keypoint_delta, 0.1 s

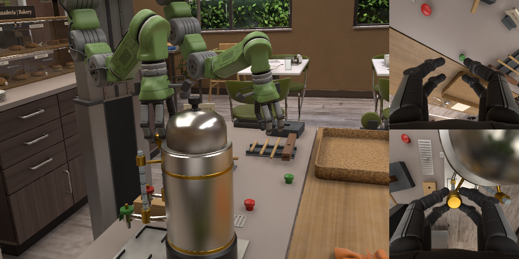R -97 297 923, 3 100 -4, -29 -3 -96, 17, tips 19 -16 147, 18 17 147, -18 16 147, -18 -17 146. L 219 371 1187, 17 98 3, -18 0 98, 34, tips 19 25 147, 18 -25 146, -18 -25 147, -18 25 147. Base. Camera 1331, -1 29 96, 100 5 0

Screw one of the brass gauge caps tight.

R500500500493500506510500494t500500500i500500500m500500500r500499499 L500500500501500496499500504t500500500i500500500m500500500r500500500 B500500500
